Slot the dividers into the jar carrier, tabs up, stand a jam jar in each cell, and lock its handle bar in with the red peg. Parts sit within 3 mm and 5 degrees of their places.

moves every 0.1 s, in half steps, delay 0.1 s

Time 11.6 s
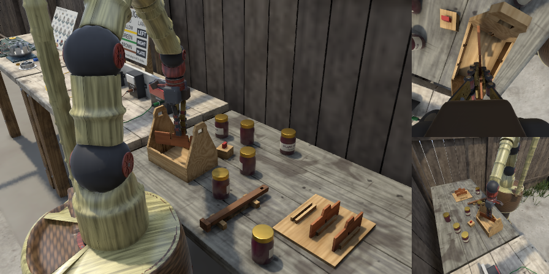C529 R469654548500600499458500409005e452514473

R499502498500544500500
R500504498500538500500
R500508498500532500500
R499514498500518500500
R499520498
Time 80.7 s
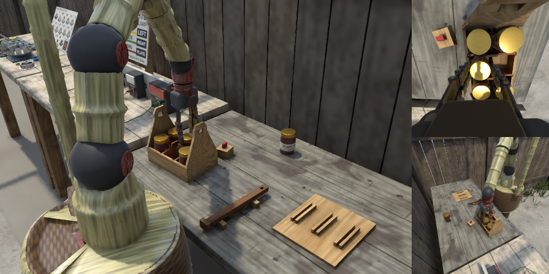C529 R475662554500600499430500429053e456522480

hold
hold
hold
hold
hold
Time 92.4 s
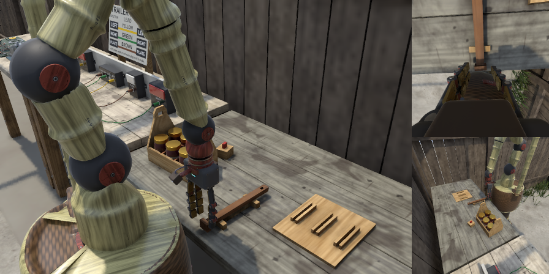C529 R491675454500600500564500423056e461509432

R499524498502500499500
hold
R497498495500500500460
R499498498500500500460
R500498498500500500466
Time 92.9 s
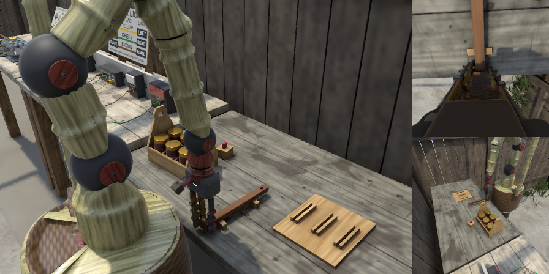C529 R491681454500600500564500423034e466513436

hold
R499498498
hold
hold
hold
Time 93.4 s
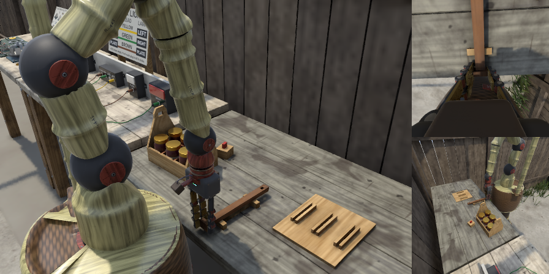C529 R491681454500600500564500423033e466513436

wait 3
R498484500
R498466500
R500434502500506500500
R496408507500510500500
R489390518500514500500
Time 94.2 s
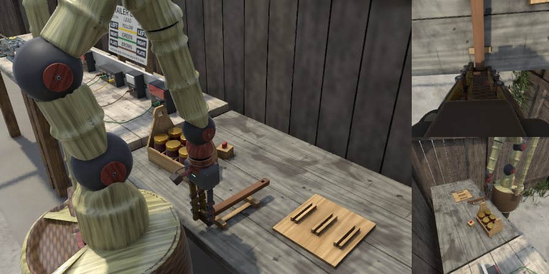C529 R491672455500600500562500422033e460509432

R482386531500518500500
R476390548502520500500
R468400562501520502500
R459412574501520502500
R452424585501522502500
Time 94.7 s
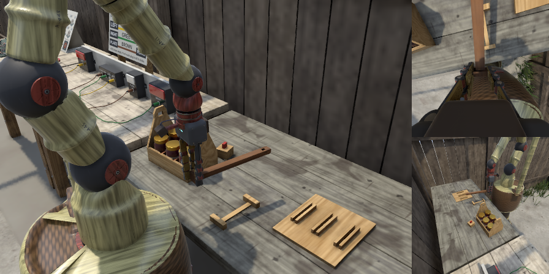C529 R484644466502600499548499412033e437499415

R446438592501524502500
R443448597503524503500
R442458601503524503500
R440466603503526503500
R437474604503526503500
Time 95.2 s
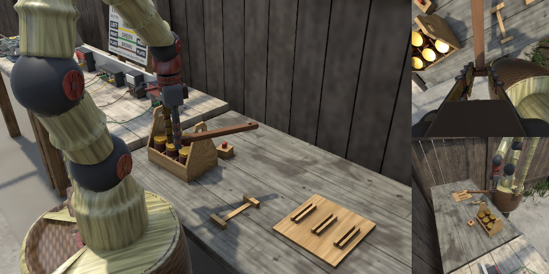C529 R470630492502600499528498404033e438497415

R437480606503526503500
R439486606503528503500
R439490606501528502500
R437494606502528500500
R437496606504528501500
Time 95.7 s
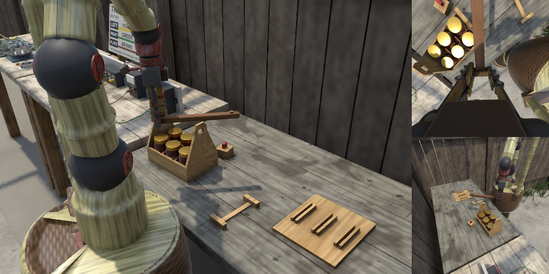C529 R454627520501600498503498400033e442498434

R437496606504528501500
R437496606504528501500
R437496606502528500500
R437496606502528500500
R437496606504526501500
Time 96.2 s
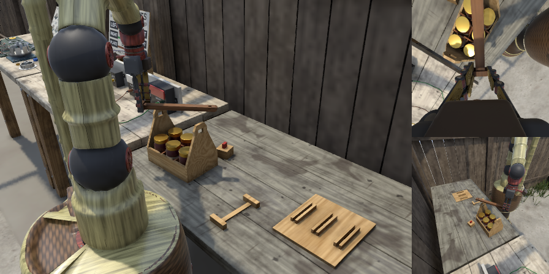C529 R436626552501600498475498403033e438506461

R437496606504526501500
R439496604502526500500
R439496606502526500500
R437498606504524501500
R437496606504524501500
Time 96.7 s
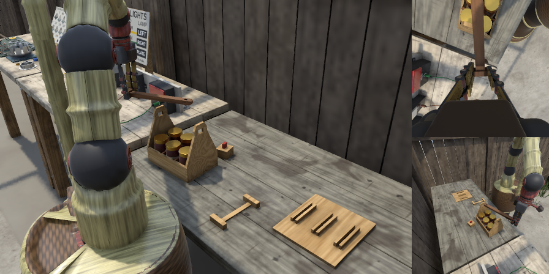C529 R421626577501600498455499411033e432515479

R437498604502524500500
R439502604502522500500
R440514603502520500500
R445524598504518501500
R458550580504516501500
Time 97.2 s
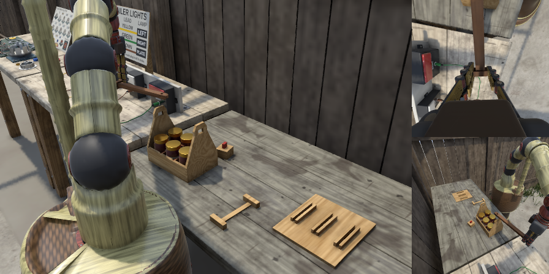C529 R405628606501600498438499422033e424535502

R469570560504516501500
R486570530502512500500
R501554506502508500500
R506528493
hold
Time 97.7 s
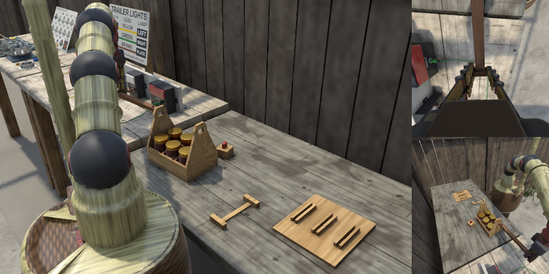C529 R401644617500600499430499429033e420555515

hold
hold
hold
hold
hold
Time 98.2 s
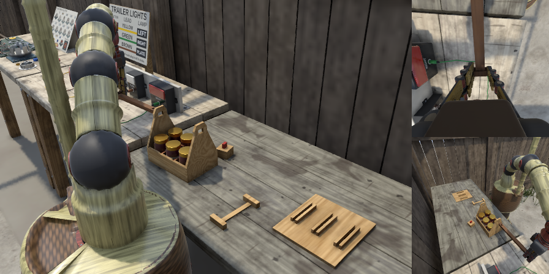C529 R401644617500600499430499429033e420555515

R499494494
hold
hold
hold
R507496489502504499500
R515494481507506498500
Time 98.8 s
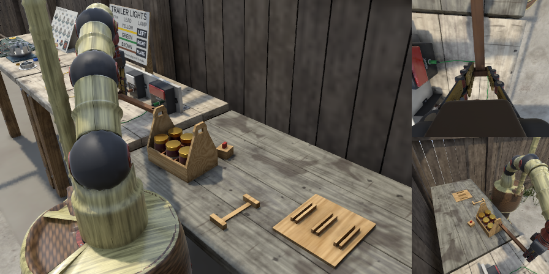C529 R401644617500600499430499429033e420555515

R518492476
R516492475
R514498479
R520502476
R534500463
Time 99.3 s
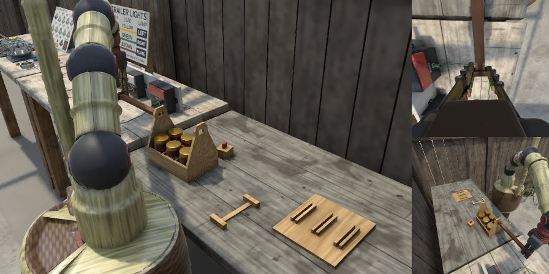C529 R404644613500600504428503431033e422546510

R547494452
R556494440
R559496436
R559500436
R559500436
